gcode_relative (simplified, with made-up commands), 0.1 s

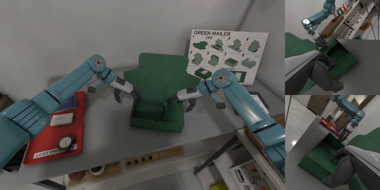R 509 -175 901, 1 7 -100, 22 97 7, 60, tips 15 10 125, 21 86 126, 4 84 125. L 543 75 913, 2 -4 -100, 7 100 -4, 60, tips 15 -9 125, 21 -84 125, 4 -84 125. Base. Head 0 48. Camera 129 1 1411, 67 0 -74, 0 -100 0

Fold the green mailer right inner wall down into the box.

T1 G91 G1 X-0.2 Y-2.3 Z-8.2 A-1.4 B0.4 C0.0 S60.7
T2 G91 G1 X0.0 Y0.0 Z0.0 A0.0 B0.0 C0.0 S64.4
